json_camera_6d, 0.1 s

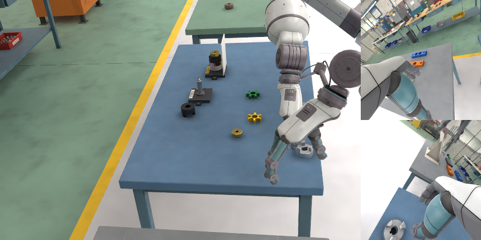R 359 52 1488, 11 84 53, -30 54 -79, 68, tips 22 15 154, 30 103 155, 6 104 154. L 274 102 1099, 12 83 54, 91 -31 28, 119, tips 22 14 152, 30 -130 154, 6 -130 154. Base. Camera 1845, -11 -84 -54
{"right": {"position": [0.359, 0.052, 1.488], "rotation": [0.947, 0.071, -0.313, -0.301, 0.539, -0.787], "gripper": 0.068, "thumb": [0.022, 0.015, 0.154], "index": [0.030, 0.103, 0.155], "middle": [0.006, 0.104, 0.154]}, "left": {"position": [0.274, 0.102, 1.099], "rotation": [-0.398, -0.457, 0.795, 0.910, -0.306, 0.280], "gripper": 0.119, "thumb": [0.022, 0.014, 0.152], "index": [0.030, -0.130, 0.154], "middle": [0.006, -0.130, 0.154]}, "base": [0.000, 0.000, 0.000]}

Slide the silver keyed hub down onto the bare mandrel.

{"right": {"position": [0.388, 0.053, 1.510], "rotation": [0.947, 0.071, -0.313, -0.300, 0.539, -0.787], "gripper": 0.061, "thumb": [0.022, 0.021, 0.154], "index": [0.030, 0.098, 0.155], "middle": [0.006, 0.100, 0.154]}, "left": {"position": [0.274, 0.102, 1.099], "rotation": [-0.398, -0.457, 0.795, 0.910, -0.306, 0.280], "gripper": 0.119, "thumb": [0.022, 0.014, 0.152], "index": [0.030, -0.130, 0.154], "middle": [0.006, -0.130, 0.154]}, "base": [0.000, 0.000, 0.000]}
